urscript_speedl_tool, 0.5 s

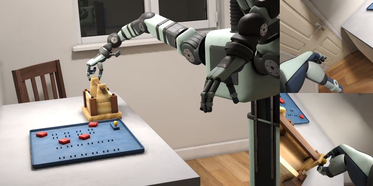R -240 397 2138, -9 100 -2, -96 -10 -26, 15, tips 13 20 104, 12 59 105, 5 37 61, -8 33 55. L 177 287 1104, 0 100 0, 86 0 50, 81, tips 13 10 103, 18 -89 104, 3 -89 105, -11 -90 102. Base. Camera 554, -1 22 98, 100 7 0

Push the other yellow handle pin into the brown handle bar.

speedl(in_tool([0.008, -0.001, -0.050, 0.00, 0.00, 0.00]), a=5) # right
rq_move(208) # right
set_thumb([0.000, 0.000, 0.000]) # right
set_index([0.000, 0.000, 0.000]) # right
set_middle([0.000, 0.000, 0.000]) # right
set_ring([0.000, 0.000, 0.000]) # right
speedl(in_tool([0.000, 0.000, 0.000, 0.00, 0.00, 0.00]), a=5) # left
rq_move(0) # left
set_thumb([0.000, 0.000, 0.000]) # left
set_index([0.000, 0.000, 0.000]) # left
set_middle([0.000, 0.000, 0.000]) # left
set_ring([0.000, 0.000, 0.000]) # left
set_base([0.000, 0.000, 0.000])
